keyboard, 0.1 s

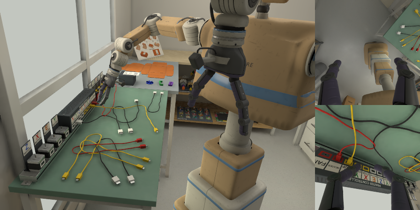R -266 487 1078, -39 90 -20, 43 -2 -90, 31, tips 0 -24 145, 0 24 146. L 137 220 449, 0 100 0, -58 0 81, 126, tips 0 75 146, 0 -74 147. Base. Camera 583, 2 42 91, 100 -5 0

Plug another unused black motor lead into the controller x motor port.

R> d13 s14 q8 z2
